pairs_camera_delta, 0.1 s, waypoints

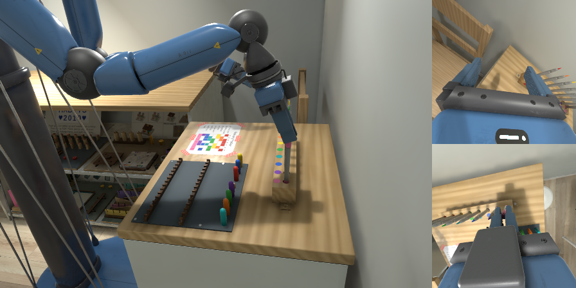R 152 -21 652, 42 83 36, -22 49 -84, 11. L 124 -200 1015, 88 42 22, 15 18 -97, 94. Base. Camera 1273, -9 -87 -48

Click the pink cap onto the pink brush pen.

R: position x=+0 y=+14 z=+7 rotation rx=+0.4 ry=-0.8 rz=+1.0 grip=-11 | L: position x=+1 y=+1 z=+0 rotation rx=+0.0 ry=+0.0 rz=+0.1 | base forward=+1 left=+0 turn_left=+0.0
